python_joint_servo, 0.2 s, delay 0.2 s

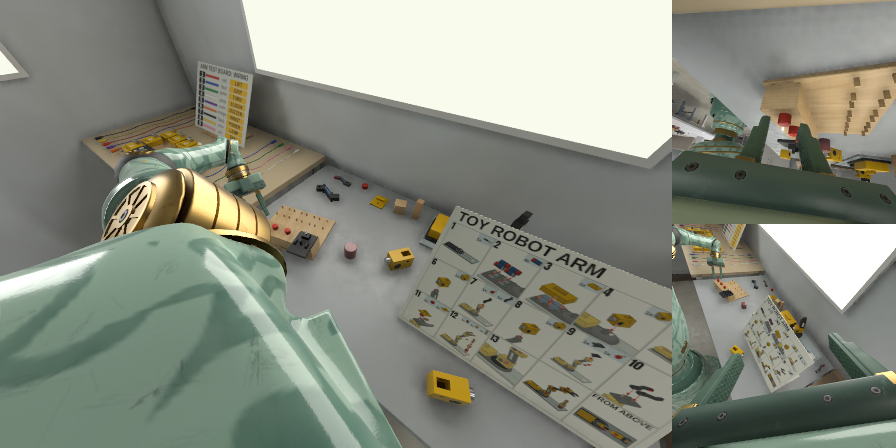R joints 107 58 -44 92 -87 107 -86, 480 -232 557, 22 82 -53, 91 3 42, 110. L joints 134 115 -135 57 -108 126 -1, 169 626 75, 10 -66 -74, 99 14 0, 36. Torso joints 252. Base. Head 62 47. Camera 141 71 566, 33 60 -73, 88 -48 0
right.servo_j([1.861, 1.009, -0.775, 1.608, -1.518, 1.864, -1.508])
right.gripper.move(0.110)
left.servo_j([2.345, 2.015, -2.362, 0.998, -1.891, 2.191, -0.010])
left.gripper.move(0.036)
torso.move(0.252)
base.move(0.000, 0.000, 0.000)
head.move(1.075, 0.813)

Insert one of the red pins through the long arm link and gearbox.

right.servo_j([1.862, 1.006, -0.776, 1.607, -1.520, 1.864, -1.507])
left.servo_j([2.383, 2.050, -2.393, 1.043, -1.888, 2.137, 0.043])
